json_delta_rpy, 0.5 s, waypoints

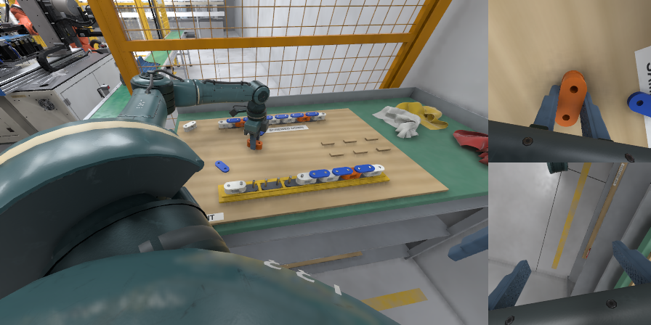R 394 -134 178, 0 0 -100, 0 100 0, 110. L 473 462 25, 0 0 -100, 90 44 0, 27. Base. Head 50 44. Camera 82 63 460, 46 55 -69, 77 -64 0

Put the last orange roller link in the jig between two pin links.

{"left": {"position": {"x": -24.9, "y": -32.1, "z": 66.9}, "rotation": {"roll": 0.0, "pitch": -0.2, "yaw": 9.4}, "grip": 0.00}, "base": {"forward": 0.2, "left": -0.1, "turn_left": 0.0}}
